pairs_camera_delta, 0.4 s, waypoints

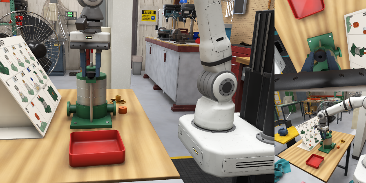R -141 -57 784, -3 97 25, -100 -4 0, 30. Camera 319, 3 -97 -25

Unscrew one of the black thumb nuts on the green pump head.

position x=+1 y=+0 z=+0 rotation rx=+1.8 ry=-51.5 rz=-13.3 grip=-30
